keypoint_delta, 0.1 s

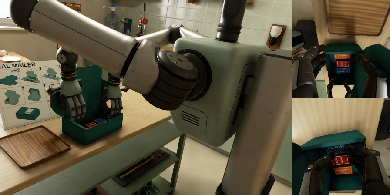R -127 480 1012, -9 100 -3, 74 5 -67, 32, tips 0 -25 144, 23 26 146, 0 25 147, -23 26 146. L -264 419 845, 4 100 5, -75 -1 66, 81, tips 0 52 145, 23 -47 146, 0 -47 146, -23 -48 147. Base. Camera 1380, 4 35 93, 99 -12 0

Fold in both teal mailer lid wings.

R498537500506500496497500505t500502500i500495500m500496500r500496500 L450488472541492531529491542t500497500i500505500m500505500r500505500 B500500500
